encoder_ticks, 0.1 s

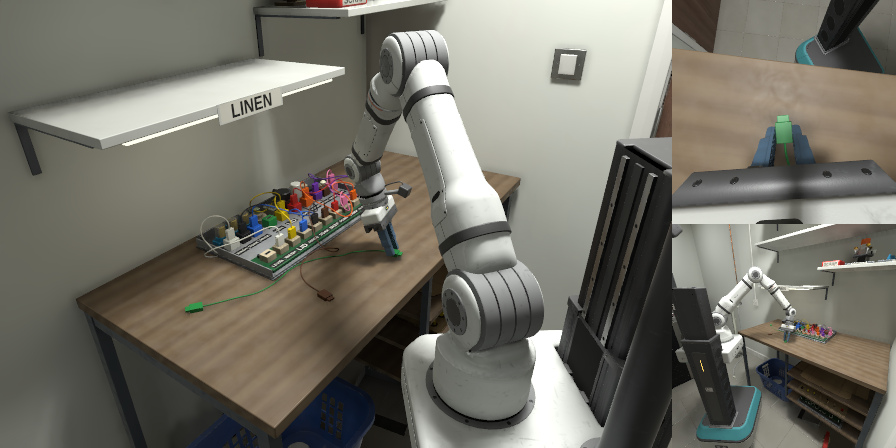R joints 73 40 103 -19 53 -36, 144 -485 26, -31 15 -94, 41 91 1, 21. Torso joints 471. Base. Camera 268 553 651, 1 -88 -47, -100 1 -4
2884,2499,3216,1837,2653,1639,21,471,0,0,2048

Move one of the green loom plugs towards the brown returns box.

2886,2507,3216,1826,2640,1624,0,471,0,0,2048
